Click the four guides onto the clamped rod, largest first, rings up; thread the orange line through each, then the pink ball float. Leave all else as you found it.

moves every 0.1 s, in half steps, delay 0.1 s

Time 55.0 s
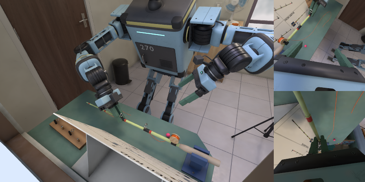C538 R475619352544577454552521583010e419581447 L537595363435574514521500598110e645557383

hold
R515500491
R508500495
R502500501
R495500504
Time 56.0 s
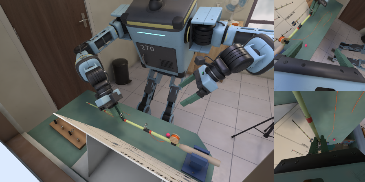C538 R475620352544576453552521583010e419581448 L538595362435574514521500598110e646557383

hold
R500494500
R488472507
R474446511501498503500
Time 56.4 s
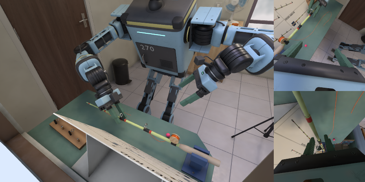C538 R475619352544576453551521583032e419581448 L538595362435574514521500598110e645557383

R445440512498492511500
R422450509497484519500
R410464506495478526500
R408472502495476530500
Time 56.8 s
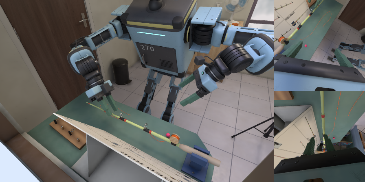C538 R464608355541579455544526586032e414574451 L538595363435574514521500598110e645557383

R411480502495476530500
R413482501495476530500
R419490504495478530500
R425494506494478532500
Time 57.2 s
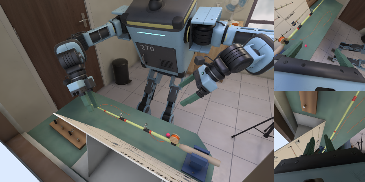C538 R445603355531585458521537590032e411567452 L538595362435574514521500598110e645557383

R434500507494476532500
R441504507495476530500
R442508508495478530500
R447510508495478530500
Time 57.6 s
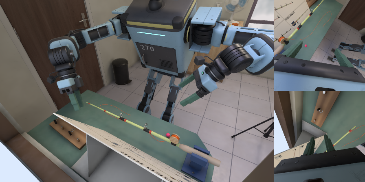C538 R430603357518589458496543590032e408564455 L538595362435574514521500598110e645557383

R453516510495476530500
R455518511495476530500e486492517
R459520512495476530500
R462520511495476530500
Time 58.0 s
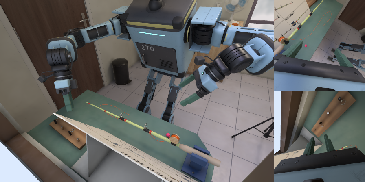C538 R419606359505590457471543586032e406563458 L538595362435574514521500598110e645557383

R462522511493478529500
R462522511493478529500
R463522509495476530500
R465522510495476530500
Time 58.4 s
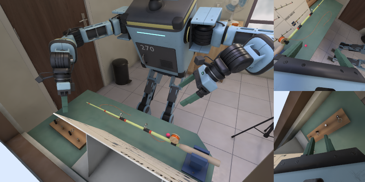C538 R411610361492588453448537577032e403564463 L538595362435574514521500598110e645557383

R465522510495476530500
R462522511493476529500
R465522510493476529500
R464522512495478530500
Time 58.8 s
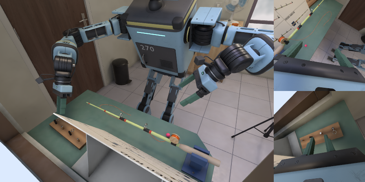C538 R403615363482583447428525564032e400565468 L538595362435574514521500598110e645557383

R465520510495478530500
R465520510493476529500
R467520510494476527500
R471518508495480526500
